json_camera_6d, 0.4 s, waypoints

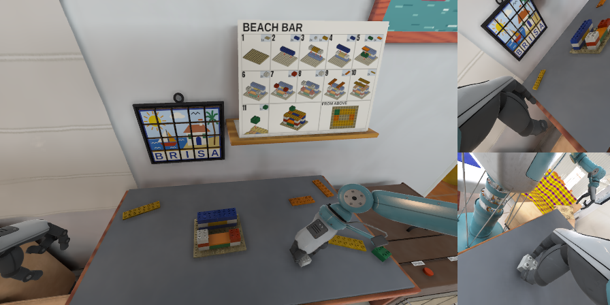R 211 297 475, 0 83 56, -95 18 -27, 15, tips 15 23 124, 15 64 125, 6 43 72. L -388 231 363, 0 83 56, -15 56 -82, 26, tips 15 -18 124, 15 -75 125, 7 -44 74. Base. Head -16 34. Camera 547, 0 -83 -56
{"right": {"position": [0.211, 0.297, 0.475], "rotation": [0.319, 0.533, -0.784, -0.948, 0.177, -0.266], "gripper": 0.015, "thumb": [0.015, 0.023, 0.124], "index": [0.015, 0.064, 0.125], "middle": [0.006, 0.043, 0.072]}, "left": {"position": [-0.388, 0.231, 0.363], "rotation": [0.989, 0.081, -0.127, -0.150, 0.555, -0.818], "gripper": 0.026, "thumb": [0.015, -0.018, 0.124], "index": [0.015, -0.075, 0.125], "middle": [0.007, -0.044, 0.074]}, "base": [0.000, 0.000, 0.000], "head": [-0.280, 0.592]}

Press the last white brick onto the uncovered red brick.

{"right": {"position": [0.151, 0.265, 0.474], "rotation": [0.266, 0.539, -0.799, -0.964, 0.146, -0.222], "gripper": 0.000, "thumb": [0.017, 0.046, 0.118], "index": [0.019, 0.044, 0.118], "middle": [0.006, 0.043, 0.068]}, "left": {"position": [-0.388, 0.231, 0.363], "rotation": [0.989, 0.081, -0.127, -0.150, 0.555, -0.818], "gripper": 0.026, "thumb": [0.015, -0.018, 0.124], "index": [0.015, -0.075, 0.125], "middle": [0.007, -0.044, 0.074]}, "base": [0.000, 0.000, 0.000], "head": [-0.278, 0.592]}
